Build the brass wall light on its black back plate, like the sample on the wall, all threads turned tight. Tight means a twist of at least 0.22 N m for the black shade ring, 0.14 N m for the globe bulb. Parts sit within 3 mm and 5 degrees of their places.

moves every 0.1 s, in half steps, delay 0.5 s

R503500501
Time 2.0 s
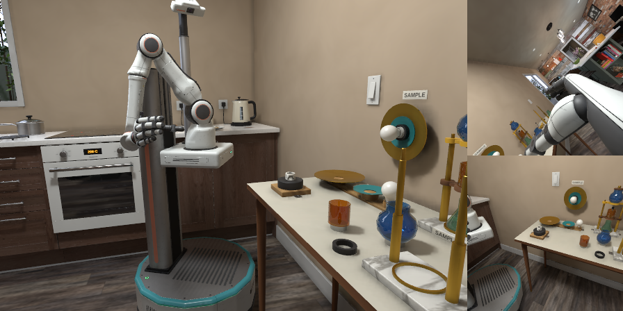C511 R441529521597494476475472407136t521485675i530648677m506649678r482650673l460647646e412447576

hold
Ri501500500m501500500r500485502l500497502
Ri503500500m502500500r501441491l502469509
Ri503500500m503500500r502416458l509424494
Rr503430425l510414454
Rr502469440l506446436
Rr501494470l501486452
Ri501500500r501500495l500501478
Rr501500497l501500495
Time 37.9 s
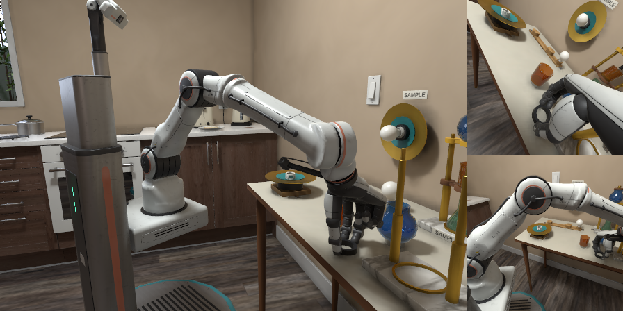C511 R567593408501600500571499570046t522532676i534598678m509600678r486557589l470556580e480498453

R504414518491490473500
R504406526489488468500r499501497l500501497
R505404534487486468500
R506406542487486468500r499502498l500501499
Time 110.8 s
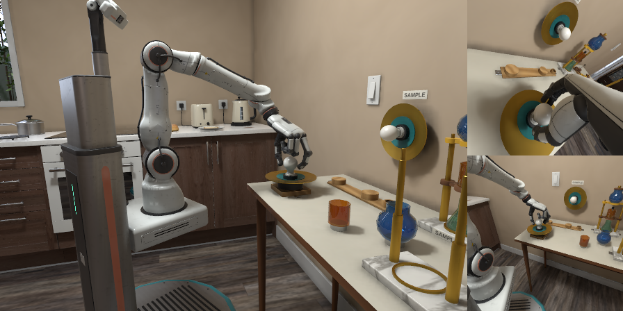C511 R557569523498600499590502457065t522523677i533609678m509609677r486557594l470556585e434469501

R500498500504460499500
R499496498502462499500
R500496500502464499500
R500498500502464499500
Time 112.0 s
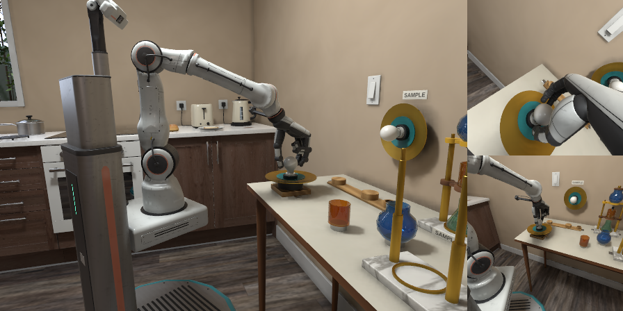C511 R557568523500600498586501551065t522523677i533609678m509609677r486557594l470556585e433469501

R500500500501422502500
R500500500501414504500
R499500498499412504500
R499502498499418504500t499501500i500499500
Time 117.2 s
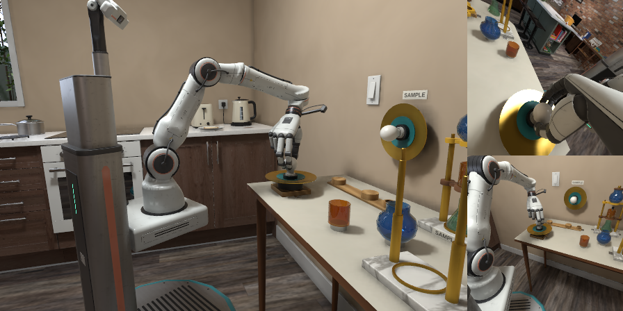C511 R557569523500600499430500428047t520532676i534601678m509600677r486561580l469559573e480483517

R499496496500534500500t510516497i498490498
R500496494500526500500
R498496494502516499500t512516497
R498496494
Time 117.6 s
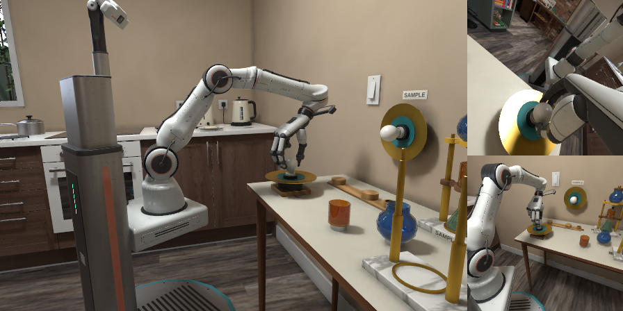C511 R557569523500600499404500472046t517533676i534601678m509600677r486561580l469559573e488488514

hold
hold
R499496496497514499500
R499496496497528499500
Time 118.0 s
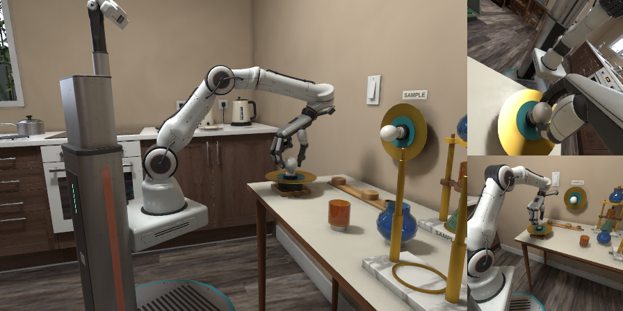C511 R557569523499600500400499490046t518533676i534601678m508599677r486561580l469559573e489489512

R498496494500534500500
R498496494502530499500t510517497m500496499
R498496494499520498500
Rt512517497
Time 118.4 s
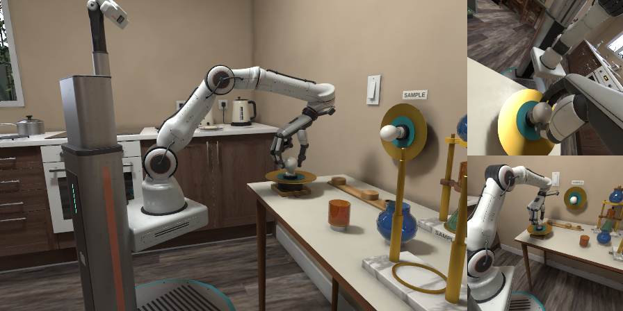C511 R557569523500600500400499494046t519533676i534601678m508599677r486561580l469559573e489489512

hold
R497496497
R497496497500506500500t507521495i498489497m500494498
R497496497500520500500t507524494i498487497m500492497
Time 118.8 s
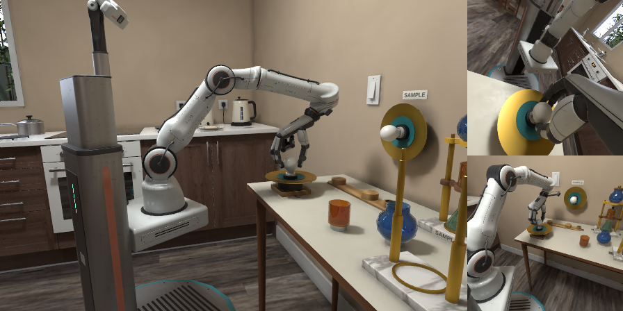C511 R557569523500600499401500512046t520532676i533600678m508599677r486561580l469559573e490489510

R497496497500534500500t507525494
R497494497500540500500t509527493i498484496m500490497
R497494499499538498500
R497494497499526498500
Rt514527494
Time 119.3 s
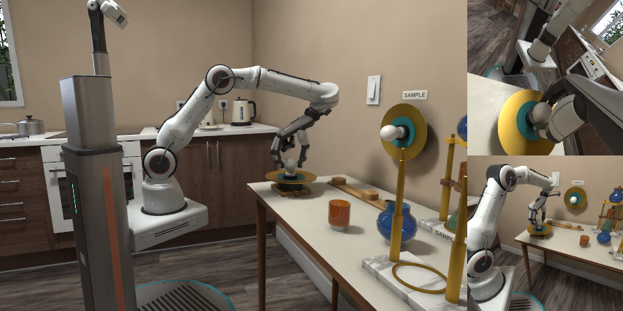C511 R557569523499600499401499516046t522532676i533600678m508599677r486561580l469559573e490488509

hold
Rt516527493
Rt512521496i497488498m500493499
R496494495500508500500t504507499i499496499m500498499
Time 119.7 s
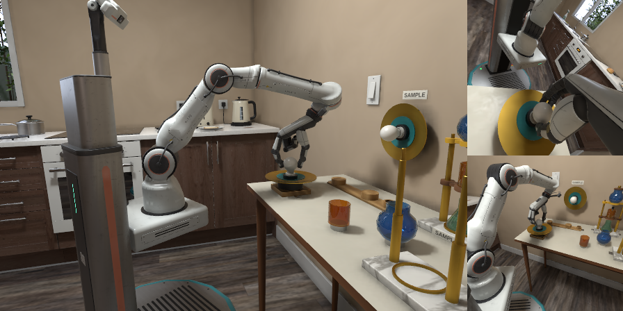C511 R557569523499600499408500540044t517533676i534599678m509598677r486561580l469559573e488487506

Rt500499500i500501500m500501500
R496494495500504500500
R497494497499498498500t501499500i500502500m500502500
R497488497t501499500i500502500m500502500
R497480499499498498500t502495500i500506500m500506500r500499502l500499502
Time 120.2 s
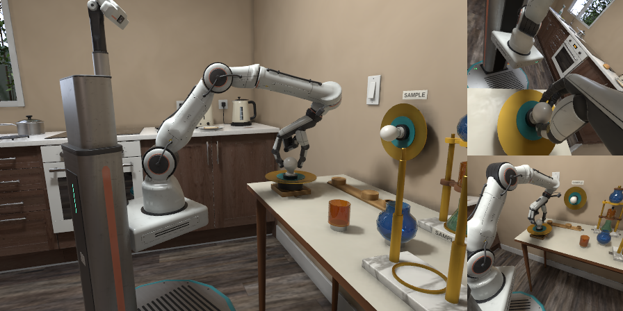C511 R557569523500600499409500541044t516533676i534599678m509598677r486561580l469559573e488487506

R496464499502496493500t504489500i500511500m500513500r500500505l500499504
R491454499503494489500t505486500i499514500m500516500r500499506l500498504
R486446496502490480500t503491500i499509500m500510500r500499504l502496505
R482444497502486474500t502496500r500496506l501497505
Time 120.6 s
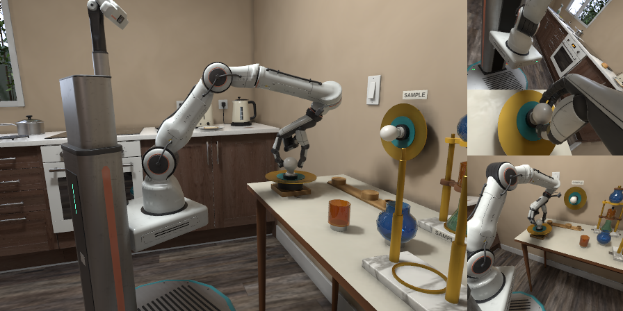C511 R557569523500600499409500542050t516530676i535602678m509600677r486561580l469559573e487487506

R476444497503486472500r500497506l501499504
R471448495502484470500r500499506l501500503
R466452492501484470500r500500503l501500503
R462452494500484468500r500500502
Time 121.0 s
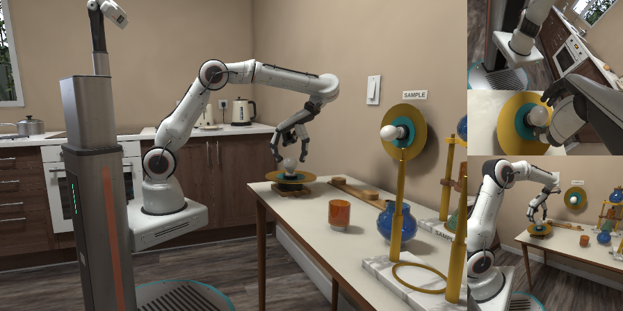C511 R556561523506600501408506538076t520518677i534615678m509615677r486560585l469557577e480482505

R460456492500484468500l500501502
R455460492499486471500
R453468492497488473500
R455476492498488475500
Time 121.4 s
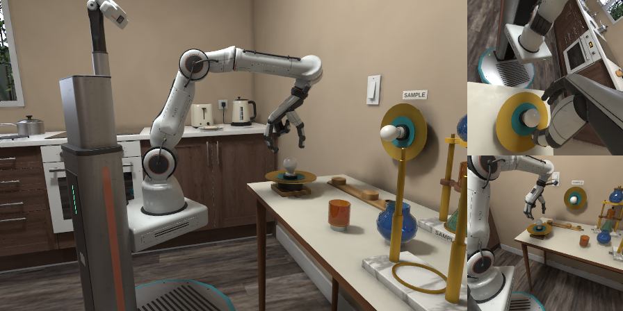C511 R553549522529596504408526528079t521516676i534616678m509617677r486557592l470555582e461473504

R464484493497490480500
R477490495498494488500
R491496499499498496500
hold
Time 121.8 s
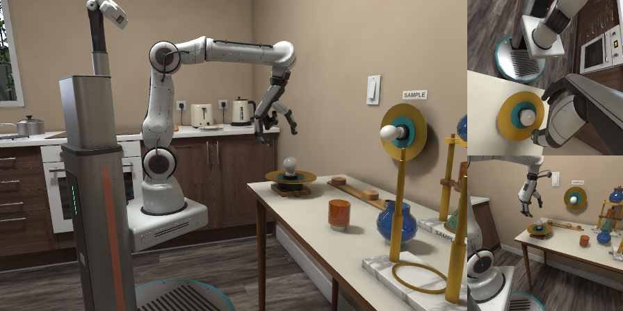C511 R545540521550586508414548517079t521516676i534616678m509617677r486557593l470556584e437469501

hold
hold
hold
hold
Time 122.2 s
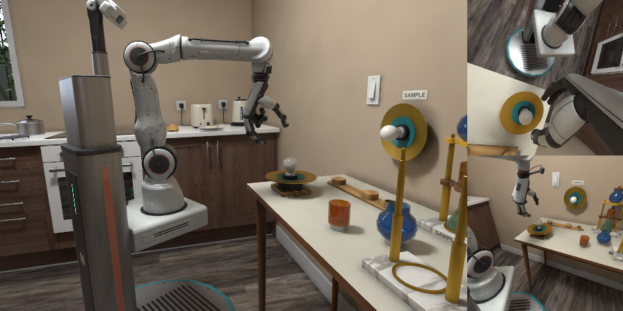C511 R539537520561579510421560511079t521516676i534616678m509617677r486557593l470556584e424470499

hold
hold
hold
hold
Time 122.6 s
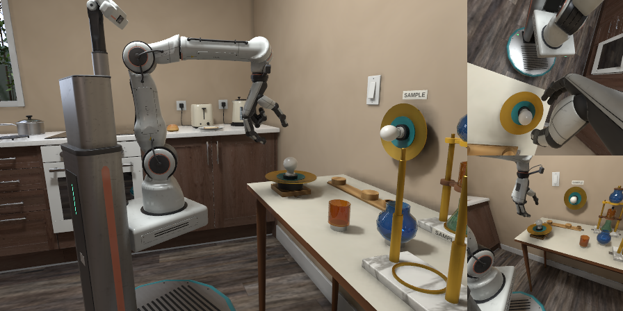C511 R539537520560579510420559511079t521516676i534616678m509617677r486557593l470556584e425470499

hold
hold
hold
hold
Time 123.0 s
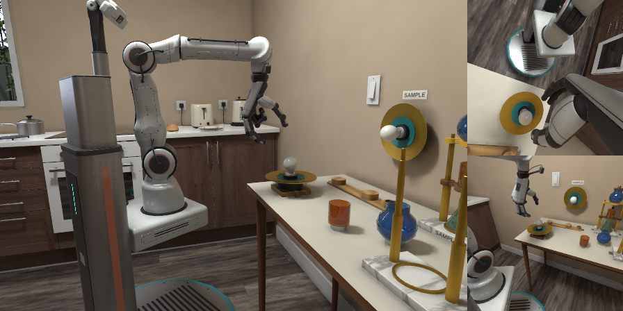C511 R539537520560579510420559511079t521516676i534616678m509617677r486557593l470556584e425470499

hold
hold
hold
hold
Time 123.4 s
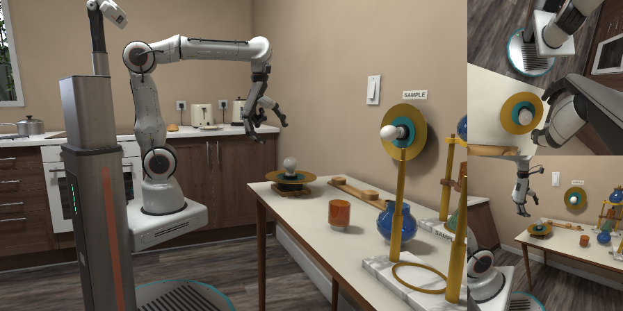C511 R539537520560579510420559511079t521516676i534616678m509617677r486557593l470556584e425470499

done
